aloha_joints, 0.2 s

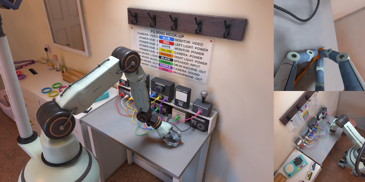R joints 13 56 110 58 -42 50, 503 -268 17, 33 -67 -67, -62 -69 38, 7, tips 0 -12 145, 8 4 144, -11 8 147. Torso joints 319. Base. Camera -289 -666 863, 65 56 -51, 64 -77 -4
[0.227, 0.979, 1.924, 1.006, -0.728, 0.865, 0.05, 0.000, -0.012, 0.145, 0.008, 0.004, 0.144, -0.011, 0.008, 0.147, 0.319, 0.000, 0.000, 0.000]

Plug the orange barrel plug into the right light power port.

[0.228, 0.982, 1.921, 1.008, -0.727, 0.863, 0.00, 0.000, -0.006, 0.142, 0.000, 0.000, 0.140, -0.001, -0.001, 0.139, 0.318, 0.000, 0.000, 0.000]
